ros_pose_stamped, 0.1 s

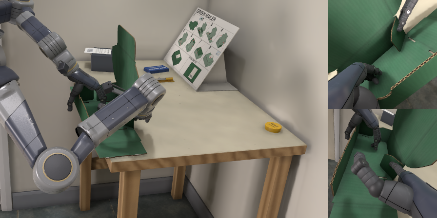R 466 -220 823, -18 14 -97, 58 82 1, 80, tips 106 54 50, 35 146 92, -5 151 104, -18 147 95, -39 123 85. L 453 14 819, -1 1 -100, -95 31 2, 91, tips 15 8 123, 21 -106 124, 2 -90 126, -12 -107 122, -28 -103 103. Base. Camera -84 -1152 1389, 54 74 -40, 83 -55 9
right_pose: {position: {x: 0.4662, y: -0.2204, z: 0.8227}, orientation: {x: -0.299, y: -0.947, z: -0.041, w: 0.108}}
right_gripper: {position: 0.0795}
right_thumb: {thumb_x: 0.1063, thumb_y: 0.0538, thumb_z: 0.0504}
right_index: {index_x: 0.0351, index_y: 0.1461, index_z: 0.0925}
right_middle: {middle_x: -0.0046, middle_y: 0.1507, middle_z: 0.1037}
right_ring: {ring_x: -0.0178, ring_y: 0.1470, ring_z: 0.0952}
right_little: {little_x: -0.0393, little_y: 0.1230, little_z: 0.0850}
left_pose: {position: {x: 0.4526, y: 0.0136, z: 0.8191}, orientation: {x: 0.589, y: -0.808, z: -0.009, w: 0.002}}
left_gripper: {position: 0.0914}
left_thumb: {thumb_x: 0.0152, thumb_y: 0.0083, thumb_z: 0.1225}
left_index: {index_x: 0.0214, index_y: -0.1062, index_z: 0.1239}
left_middle: {middle_x: 0.0019, middle_y: -0.0899, middle_z: 0.1261}
left_ring: {ring_x: -0.0124, ring_y: -0.1070, ring_z: 0.1218}
left_little: {little_x: -0.0275, little_y: -0.1032, little_z: 0.1028}
base: {forward: 0.0000, left: 0.0000, turn_left: 0.000}

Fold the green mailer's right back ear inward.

right_pose: {position: {x: 0.4671, y: -0.1922, z: 0.8172}, orientation: {x: -0.303, y: -0.941, z: -0.047, w: 0.143}}
right_gripper: {position: 0.0825}
right_thumb: {thumb_x: 0.1063, thumb_y: 0.0539, thumb_z: 0.0505}
right_index: {index_x: 0.0241, index_y: 0.1451, index_z: 0.0945}
right_middle: {middle_x: 0.0064, middle_y: 0.1577, middle_z: 0.0957}
right_ring: {ring_x: -0.0178, ring_y: 0.1478, ring_z: 0.0935}
right_little: {little_x: -0.0394, little_y: 0.1230, little_z: 0.0851}
left_pose: {position: {x: 0.4492, y: 0.0114, z: 0.8082}, orientation: {x: 0.584, y: -0.811, z: -0.024, w: 0.018}}
left_gripper: {position: 0.0960}
left_thumb: {thumb_x: 0.0158, thumb_y: 0.0077, thumb_z: 0.1229}
left_index: {index_x: 0.0214, index_y: -0.1065, index_z: 0.1246}
left_middle: {middle_x: 0.0049, middle_y: -0.1029, middle_z: 0.1271}
left_ring: {ring_x: -0.0123, ring_y: -0.1070, ring_z: 0.1218}
left_little: {little_x: -0.0278, little_y: -0.1044, little_z: 0.1018}
